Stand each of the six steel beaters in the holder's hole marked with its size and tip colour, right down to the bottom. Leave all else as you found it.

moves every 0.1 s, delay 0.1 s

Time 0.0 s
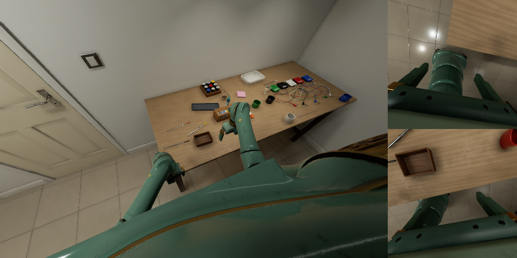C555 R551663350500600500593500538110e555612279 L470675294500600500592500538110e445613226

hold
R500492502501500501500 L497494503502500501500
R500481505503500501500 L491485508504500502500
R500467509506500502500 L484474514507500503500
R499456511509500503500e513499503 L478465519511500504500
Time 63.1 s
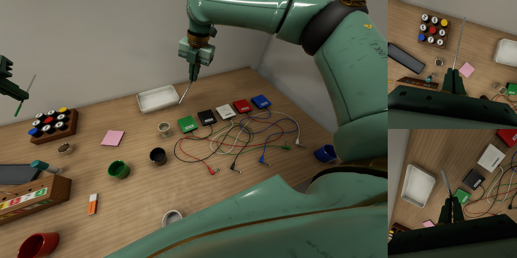C555 R498576364490599504593511465006e569525329 L378561321490597524592500539003e375541244

R501462490506482498500
R502463490506483497500
R502462489506483497500
R501462489506482497500
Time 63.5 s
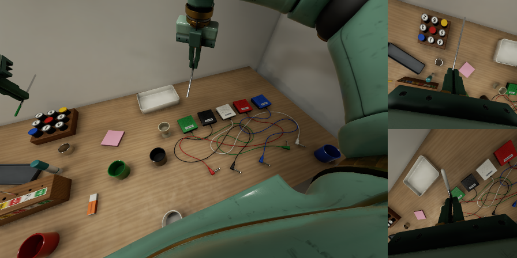C555 R498561360491599511599510491006e570517327 L378561321490597524592500539003e375541244

R501462490506482498500
R501462490506482498500
R502464488506483498500
R502467484506483497500
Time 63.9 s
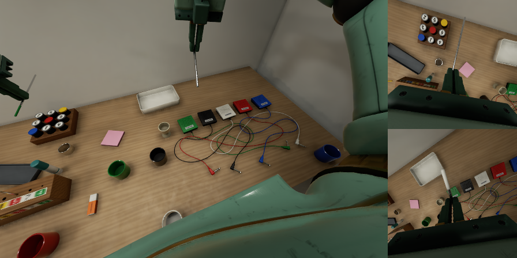C555 R499544355491598518598506520006e572508324 L378561321490597524592500539003e375541244

R502481482506484497500
R501503484505487498500
R501517489503491499500
R501517494501494499500
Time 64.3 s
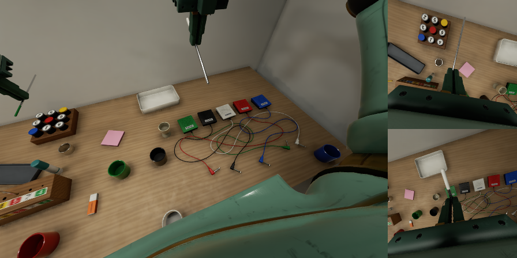C555 R499541349490597523593501538006e574507323 L378561321490597524592500539003e375541244

R501510497
R500504498
hold
hold
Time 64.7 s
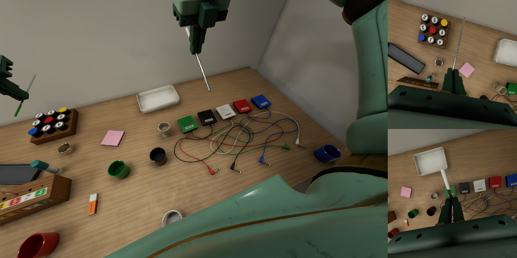C555 R499545348490597523591500541006e575510324 L378561321490597524592500539003e375541244

hold
B499502500
B497506500
B494511500
B491516500
R499499498501500500500 B488521500
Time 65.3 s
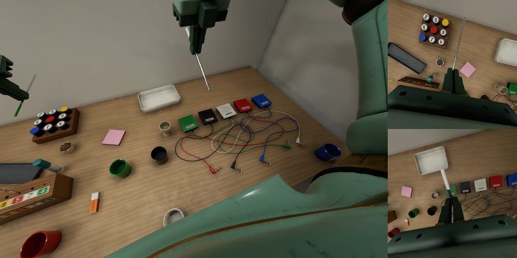C555 R499545348489597523591500541006e575510324 L378561321489597524592500539003e375541243

B486526500
B484530499
B482534499
B480537500
